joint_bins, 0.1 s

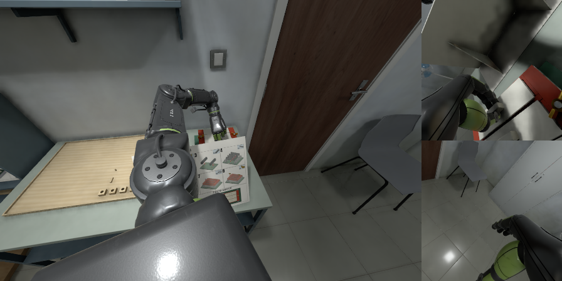R joints 128 92 -82 125 -85 96 -147, 330 -378 1211, 0 0 -100, 100 1 0, 96, tips 15 -12 123, 21 106 124, 4 106 125, -13 107 122, -28 104 102. L joints 89 81 -118 53 141 -91 -152, 326 579 907, 24 -9 -97, 32 95 -1, 7, tips 15 -37 124, 23 -59 125, 7 -59 126, -10 -43 56, -22 -41 51. Torso joints 459. Base. Head 66 43. Camera 54 77 1433, 30 67 -68, 91 -41 0

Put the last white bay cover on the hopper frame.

128 128 128 128 128 128 128 255 128 128 128 128 128 128 128 128 128 128 128 128 128 128 128 127 128 128 128 128 128 127 0 128 128 128 128 128 128 128 128 128 128 128 128 128 128 128 128 128 128 128 128 128
